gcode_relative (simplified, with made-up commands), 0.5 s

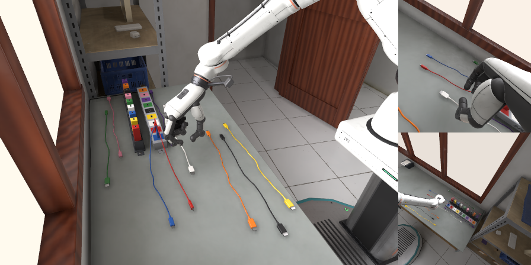R 664 -242 79, -2 21 -98, 99 15 1, 12, tips 24 43 155, 25 90 157, 9 62 106, -14 57 94, -30 55 85. Base. Camera 845 428 651, -25 -75 -61, -95 32 0

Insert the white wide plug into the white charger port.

G91 G1 X-0.2 Y10.7 Z-42.1 A5.7 B9.3 C-8.5 S11.9
